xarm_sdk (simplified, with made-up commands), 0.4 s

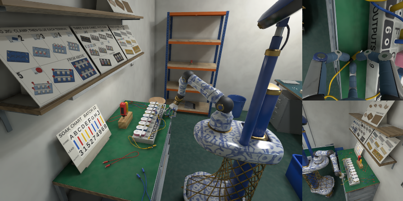R 473 -325 5, 43 29 -86, 84 -48 26, 19, tips 0 -17 132, 16 9 133, -15 9 132. Base. Camera 286 1028 837, 23 -87 -43, -97 -26 0
arm.set_servo_cartesian([473.4, -324.8, 5.2, 163.2, -26.2, 68.1])
arm.set_gripper_position(112)
arm.move_thumb(0.0, -16.5, 131.5)
arm.move_index(15.9, 8.8, 132.6)
arm.move_middle(-14.7, 9.4, 131.8)
base.move(0.0, 0.0, 0.0)

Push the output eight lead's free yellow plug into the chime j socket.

arm.set_servo_cartesian([474.1, -324.5, 0.8, 163.2, -26.5, 68.4])
arm.set_gripper_position(55)
arm.move_thumb(0.0, -12.3, 132.6)
arm.move_index(11.9, 6.8, 132.6)
arm.move_middle(-9.8, 5.9, 132.4)
